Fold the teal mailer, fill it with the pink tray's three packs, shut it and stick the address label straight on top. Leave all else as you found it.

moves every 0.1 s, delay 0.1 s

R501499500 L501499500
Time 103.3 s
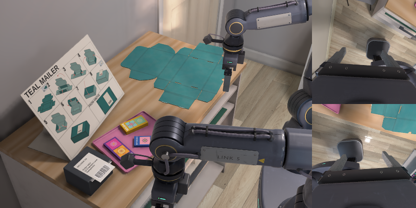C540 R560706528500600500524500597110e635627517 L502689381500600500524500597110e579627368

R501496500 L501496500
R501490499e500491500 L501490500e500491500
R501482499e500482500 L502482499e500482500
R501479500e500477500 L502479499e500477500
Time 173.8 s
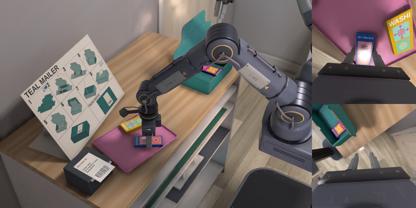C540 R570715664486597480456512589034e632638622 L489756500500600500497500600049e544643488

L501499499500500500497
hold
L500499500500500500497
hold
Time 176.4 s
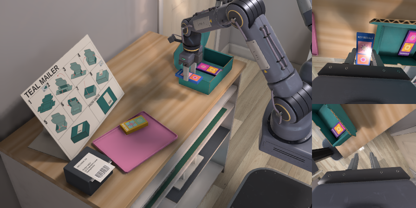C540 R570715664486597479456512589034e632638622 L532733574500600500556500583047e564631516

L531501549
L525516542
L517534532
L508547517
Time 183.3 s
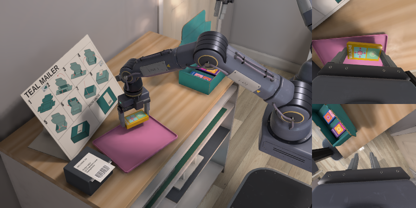C540 R570714664486597480456512589034e632637622 L476747523500600500583500555097e538650494

L544482533500490500500
L549492536500489500500
L550493536500489500500
L549494536500489500500
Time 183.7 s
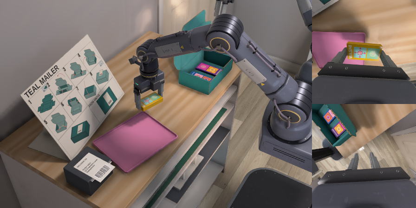C540 R570715664486597479456512589034e632638622 L492737537500600500576500565097e548639498

L550494537500488500500
L550494536500488499500
L549493536500489499500
L547495539500491500500
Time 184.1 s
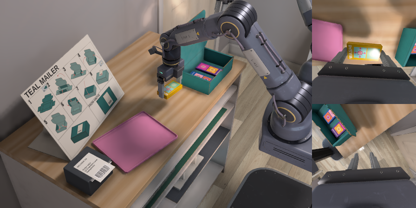C540 R570715664486597479456512589034e632638622 L512735552500600500564500577097e557632505

L543496542500493500500
L538497547
L535497551e507508530
L533498551
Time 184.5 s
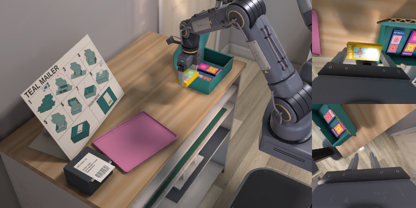C540 R570715664486597479456512589034e632638622 L530733571500600499556501583097e564631515

L534498552
L533498551501500500500
L532501550
L526517542
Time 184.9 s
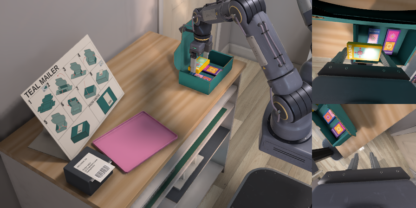C540 R570715664486597479456512589034e632637622 L544732593500600499556501583097e569635529

L518533532
L509543518
L503541506
L499530498
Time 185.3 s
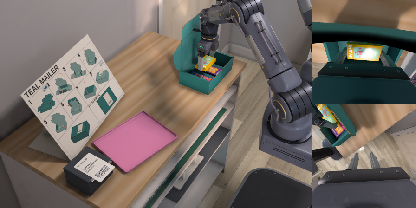C540 R570715664486597479456512589034e632637622 L552744607500600499556501583097e571645543

L500519497501500500510
L500508498
hold
L500500499500500500500
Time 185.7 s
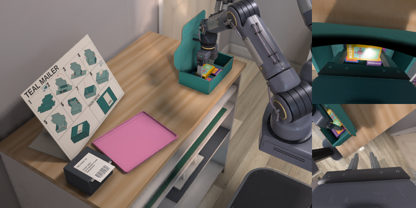C540 R570715664486597479456512589034e632637622 L552754607500600500556500583101e570649545

hold
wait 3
L499499498
L499499497
hold
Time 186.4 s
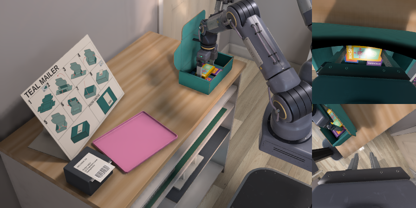C540 R570715664486597479456512589034e632637622 L552754607500600500556500583107e570650545

hold
hold
L502475498
L501451495500502500460
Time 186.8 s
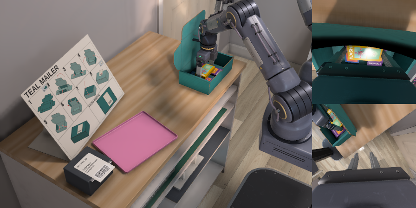C540 R570715664486597479456512589034e632637622 L552753607500600500556500583107e570649545

L491442480500513500460
L479450463500526500460
L469458454501535500500
R499499497501498499500 L464462452502541499500
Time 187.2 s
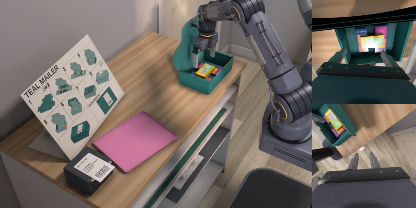C540 R570715664486597479456512589034e632637622 L546731597500600501574500567102e569638533

R496499494504490498500 L461467452503545499460
R493498489507482497500 L460472454504546499460
R491498486509477496500 L459475458504547500467
R492498487510476496500 L457478467503547500500
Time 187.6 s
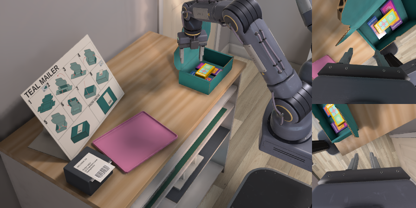C540 R568714662492598484441508580034e630637620 L530718578503600505600497509067e561631510

R492498487510476496500 L453486491499548501500
R492498488509478496500 L454495514495545502500
R495499493505486497500 L471501518495529502500
R499499497502494499500
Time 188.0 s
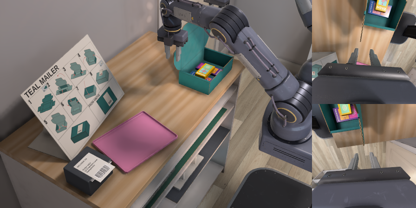C540 R564714657501600496418503558034e627636615 L511714576504600501585497447034e551638508

hold
hold
hold
R500500500 L500500500
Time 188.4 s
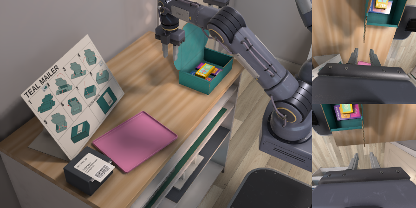C540 R565714656502600497417503556034e626635615 L510714576503600500583497444034e550641511

R494500492 L506499508
R484499477500498500500 L517499521500497500500
R481499473500497500495 L520499525500497500495
R490500485 L511499513
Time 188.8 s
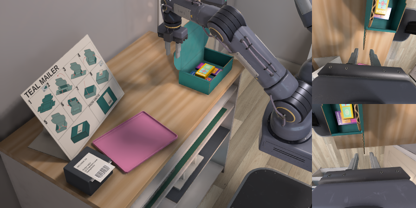C540 R560714651502600497416503554034e625635613 L514714582504600499584497446034e551642514

hold
hold
R501499499500500501495 L501500499501499500495
hold
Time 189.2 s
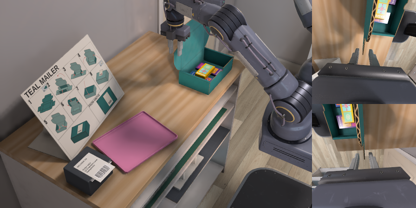C540 R558714649502600497416503554024e623635612 L516714584503600500584497447024e552642517

R501499499500500500495 L500499499500500500495
R501499500
R501499500500500500495 L501499499500500500495
hold
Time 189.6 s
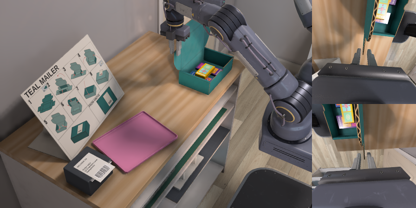C540 R558714649502600497416503554014e623635612 L516714584504600500585497447014e552642517

R501499499500500500496 L501499499500500500496
hold
R501500499500500500497 L500500499500500500497
R501499499
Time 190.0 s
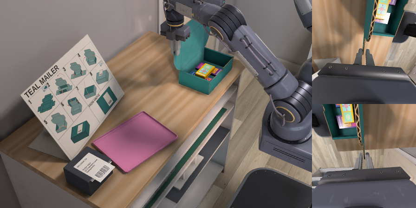C540 R559714649502600497416503554003e623635612 L516714584504600500585497447005e552642517

R501499499500500500497 L501499499500500500497
hold
hold
hold
R502499497501508500500 L503499499500492501500
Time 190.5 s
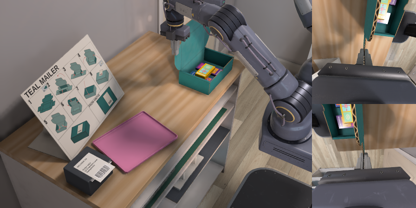C540 R559714649501600497416503554002e624635612 L516714584504600500585497447002e552642517

R505499495501521500505 L507499497500479501505
R506499491501534500500e500492487 L511499497500467501500
R506499488501542500500 L514499498500459501500
R504499485501545500500 L515499501500456501500
